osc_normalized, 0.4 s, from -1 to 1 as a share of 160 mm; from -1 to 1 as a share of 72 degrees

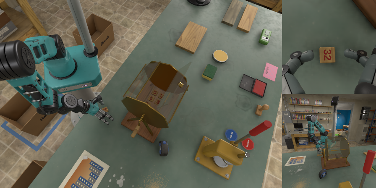R 325 193 27, -3 65 -76, 98 18 11, 45, tips 0 -31 108, 19 82 112, 0 29 109, -19 82 112. Camera 660 259 875, -40 15 -90, 26 96 5

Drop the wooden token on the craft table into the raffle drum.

[0.002, -0.017, -0.053, 0.000, 0.000, 0.000, 0.13, 0.000, 0.000, 0.000, 0.000, 0.000, 0.000, 0.000, 0.000, 0.000, 0.000, 0.000, 0.000]
